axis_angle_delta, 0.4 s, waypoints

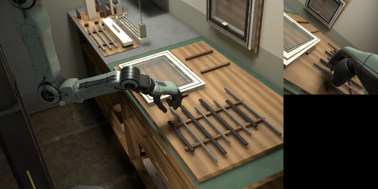R 494 -169 104, 15 1 -99, 99 1 15, 23, tips 19 35 149, 31 77 150, 8 77 150, -14 48 80. Base. Camera 39 -1225 979, 25 78 -57, 92 -37 -10

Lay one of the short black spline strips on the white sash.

position: -0.8 -11.7 -1.8; rotation: -0.40 0.77 0.49 1.1; gripper: 2.4; thumb: 0.0 0.0 0.0; index: 0.0 -0.1 0.0; middle: 0.0 0.0 0.0; ring: 0.0 0.0 -0.1
base: 0.0 0.0 0.0
